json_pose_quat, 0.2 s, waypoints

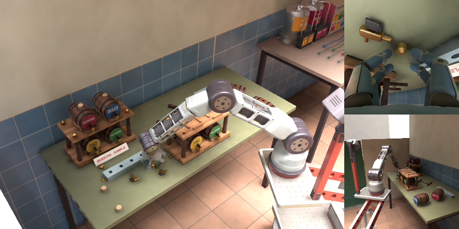R 932 -107 35, -7 -42 -91, 99 -16 0, 36, tips 18 -27 147, 18 26 146, -18 26 147, -18 -27 146. Base. Camera 925 1134 1329, -5 -78 -63, -100 6 0
{"arm": {"position": [0.932, -0.107, 0.035], "rotation": [0.139, 0.745, 0.631, -0.166], "gripper": 0.036, "thumb": [0.018, -0.027, 0.147], "index": [0.018, 0.026, 0.146], "middle": [-0.018, 0.026, 0.147], "ring": [-0.018, -0.027, 0.146]}, "base": [0.000, 0.000, 0.000]}

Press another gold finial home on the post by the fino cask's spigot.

{"arm": {"position": [0.932, -0.109, 0.026], "gripper": 0.037, "middle": [-0.018, 0.026, 0.146], "ring": [-0.018, -0.027, 0.147]}}
